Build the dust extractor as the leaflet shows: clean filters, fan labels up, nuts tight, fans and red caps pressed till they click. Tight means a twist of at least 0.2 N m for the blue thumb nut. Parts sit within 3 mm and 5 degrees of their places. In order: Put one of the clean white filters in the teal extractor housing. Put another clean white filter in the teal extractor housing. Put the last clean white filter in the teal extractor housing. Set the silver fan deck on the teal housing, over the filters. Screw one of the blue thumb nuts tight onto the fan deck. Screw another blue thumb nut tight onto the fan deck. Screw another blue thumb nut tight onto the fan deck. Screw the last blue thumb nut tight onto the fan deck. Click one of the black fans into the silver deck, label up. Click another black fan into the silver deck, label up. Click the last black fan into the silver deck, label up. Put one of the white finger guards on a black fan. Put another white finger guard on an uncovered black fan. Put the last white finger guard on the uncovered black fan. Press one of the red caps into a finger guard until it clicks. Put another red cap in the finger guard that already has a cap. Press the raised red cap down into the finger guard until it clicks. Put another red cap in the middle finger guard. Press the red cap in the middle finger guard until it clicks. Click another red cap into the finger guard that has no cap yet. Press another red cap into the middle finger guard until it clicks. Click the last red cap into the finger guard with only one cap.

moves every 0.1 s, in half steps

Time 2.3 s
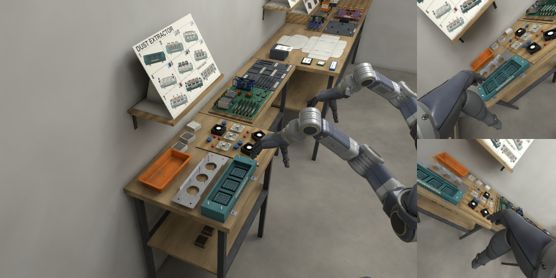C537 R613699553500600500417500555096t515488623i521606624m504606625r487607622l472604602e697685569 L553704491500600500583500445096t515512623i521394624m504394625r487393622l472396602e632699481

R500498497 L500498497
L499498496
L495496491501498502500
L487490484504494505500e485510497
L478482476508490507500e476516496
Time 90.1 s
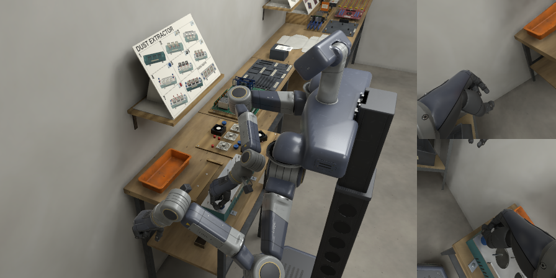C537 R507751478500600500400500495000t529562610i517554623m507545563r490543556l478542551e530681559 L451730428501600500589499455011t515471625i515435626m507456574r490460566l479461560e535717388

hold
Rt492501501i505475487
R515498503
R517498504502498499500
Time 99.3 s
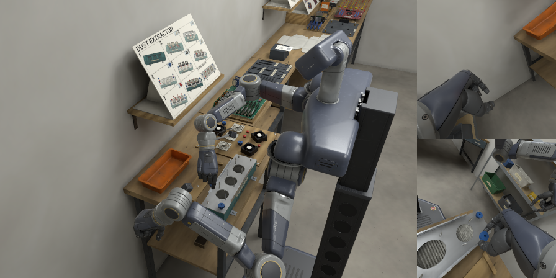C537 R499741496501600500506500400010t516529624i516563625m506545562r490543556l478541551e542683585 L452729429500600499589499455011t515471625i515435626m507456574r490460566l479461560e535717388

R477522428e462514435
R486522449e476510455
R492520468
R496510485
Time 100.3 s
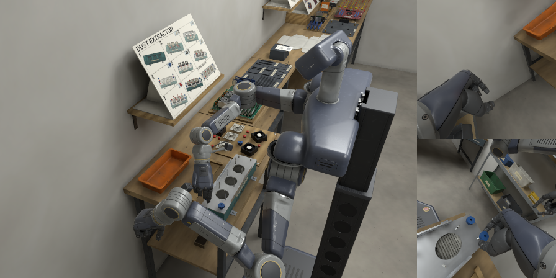C537 R495746486501600500506500400010t516529624i516563625m506545562r490543556l478541551e536685574 L452729429500600499589499455011t515471625i515435626m507456574r490460566l479461560e535717388

hold
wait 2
R503500500
R503502500
R503506500
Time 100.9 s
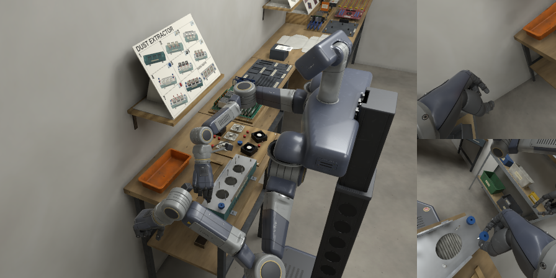C537 R496746486501600500506500400010t516529624i516563625m506545562r490543556l478541551e536686574 L452729429500600499589499455011t515471625i515435626m507456574r490460566l479461560e535717388

R503508500
R501508502
R501508502
R503508500
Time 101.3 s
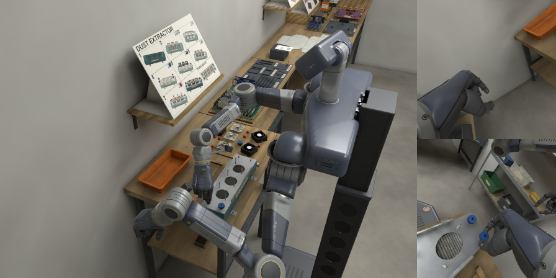C537 R496748486501600500506500400010t516529624i516563625m506545562r490543556l478541551e536687574 L452729429500600499589499455011t515471625i515435626m507456574r490460566l479461560e535717388

R503508500
R503506500500516500500e501494504
R503502500500546500500e506460523
R503500503501566502500
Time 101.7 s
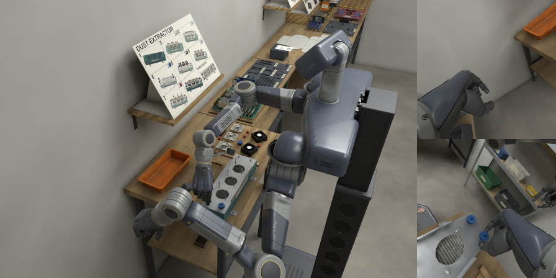C537 R495750486501600500490500401010t515528624i516562625m506545562r490543556l478541551e536683576 L452729429500600499589499455011t515471625i515435626m507456574r490460566l479461560e535717388

R503500503500566500500
R503500500500558500500e497424490
R503500500500552500500
R504500502500550500500e494438471
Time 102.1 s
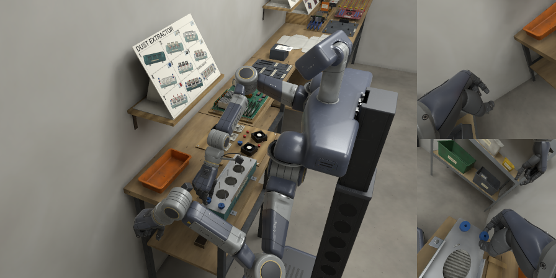C537 R495750486500600500447500415010t515528624i516562625m506545562r490543556l478541551e536667575 L452729429500600499589499454011t515471625i515435626m507456574r490460566l479461560e535717388

R504500502499546498500e496474483
R503496500499528498500e499500498
R503492500e498512501
R503492500e500508503
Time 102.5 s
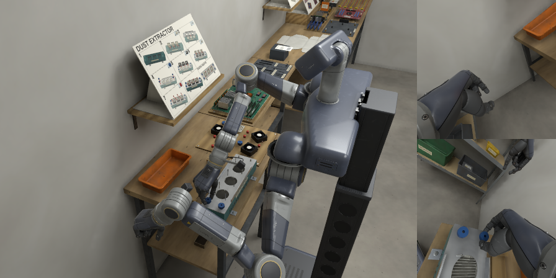C537 R495750486501600500430500428010t514529624i516563626m506545562r490543556l478541551e536665573 L452729429500600499589499455011t515471625i515435626m507456574r490460566l479461560e535717388

Re500502500
hold
hold
R503498500501500502500t503510498i501490497
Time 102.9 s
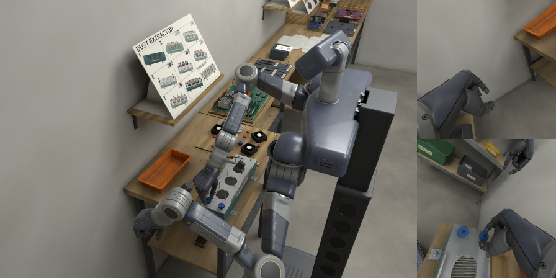C537 R495749486501600500431500428010t515529624i516563626m506545562r490543556l478541551e536665573 L452729429500600499589499455011t515471625i515435626m507456574r490460566l479461560e535717388

R504500502t501503499i500497499
R504500502t500499500i500501500
R504500505t500498500i500502500
R509500521t500497500i500503500
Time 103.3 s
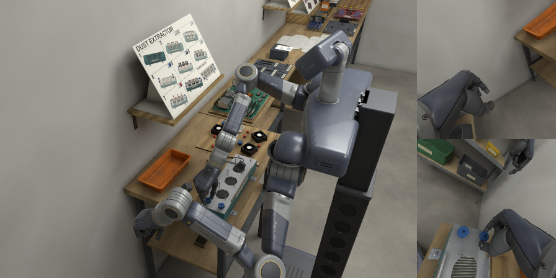C537 R496750486500600500431500428013t515527624i515565626m506545562r490543556l478541551e536665573 L452729429500600499589499455011t515471625i515435626m507456574r490460566l479461560e535717388

R515500537t500496500i500505500m500500501
R517502548t500497500i500502499m500499505r500499502l501498503
R519502549m500498507r500498506l500498505
R528502521i501490498m500498508r500498504l500499504e510494515
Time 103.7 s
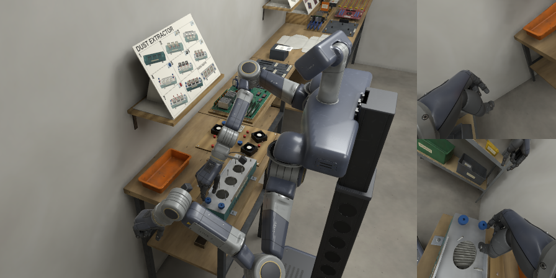C537 R497750493500600500430500428022t515524624i514578626m506544565r490542557l479540553e540664581 L452729428500600500589499455011t515471625i515435626m507456574r490460566l479461560e535717388

R536500484500500500500i501491499m500500506r500499506l500500502e494500489
R530500455i501494499m500501504r500499505l500500502e481508471
R521500438i501499500m500500502e475514461
R496502457i500507502m500500502e479510463
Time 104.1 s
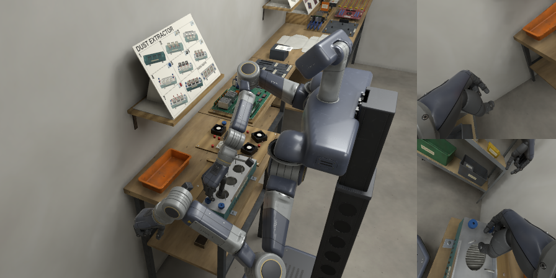C537 R503750488500600500430500428015t515523624i516563624m506543573r490540565l478539557e537665577 L452729429500600499589499454011t515471625i515435626m507456574r490460566l479461560e535717388

R476502486i499506501r500500501l501500502
R474500519i499504501
R480498542
R492498556l500500501
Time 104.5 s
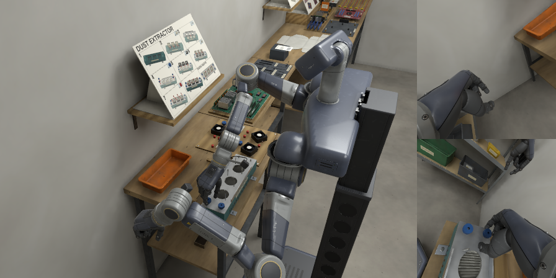C537 R499750487500600499431500428020t515524624i516574626m507543574r490540566l479539559e537665576 L452729428500600500589499455011t515471625i515435626m507456574r490460566l479461560e535717388

R507502556i499492499e521488532
R528502521i501488499
R536500484i501490499
R529498453i501496499
